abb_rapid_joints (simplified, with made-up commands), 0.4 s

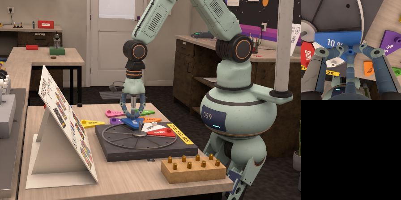R joints 7 30 112 2 31 112, 442 -53 73, 0 0 -100, -50 -87 0, 12, tips 0 -15 146, 11 6 146, -13 7 146. Torso joints 283. Base. Camera 1178 1100 500, -56 -79 -26, -82 57 5
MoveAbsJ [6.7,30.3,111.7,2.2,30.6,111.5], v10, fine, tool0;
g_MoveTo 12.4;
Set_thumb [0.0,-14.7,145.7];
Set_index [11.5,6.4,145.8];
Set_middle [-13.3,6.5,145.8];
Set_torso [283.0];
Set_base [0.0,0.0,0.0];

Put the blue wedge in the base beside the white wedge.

MoveAbsJ [7.1,31.4,111.8,2.4,29.4,108.9], v30, fine, tool0;
g_MoveTo 0.2;
Set_thumb [0.0,-8.1,142.5];
Set_index [2.5,1.5,140.9];
Set_middle [-3.3,1.6,140.6];
Set_base [-0.2,0.0,0.0];
